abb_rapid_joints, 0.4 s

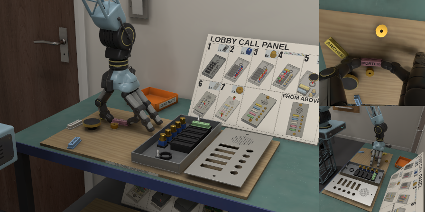R joints 1 39 -6 111 6 30 77, 672 -68 22, 1 -2 -100, 3 -100 2, 50, tips 0 -40 165, 30 119 162, 0 34 163, -30 119 162. Torso joints 530. Camera -432 -747 557, 84 41 -35, 44 -90 1
MoveAbsJ [1.0,38.5,-6.3,111.2,6.1,30.1,77.3], vmax, fine, tool0;
g_MoveTo 50.4;
Set_thumb [0.0,-40.1,164.8];
Set_index [30.3,118.9,162.1];
Set_middle [0.0,33.6,162.5];
Set_ring [-30.3,118.9,161.8];
Set_torso [529.7];

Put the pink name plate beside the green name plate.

MoveAbsJ [5.4,38.3,-1.2,111.4,-0.1,29.6,64.2], vmax, fine, tool0;
g_MoveTo 32.0;
Set_thumb [0.0,-34.1,160.9];
Set_index [30.3,105.8,171.1];
Set_middle [0.0,29.6,158.8];
Set_ring [-30.3,106.3,170.1];
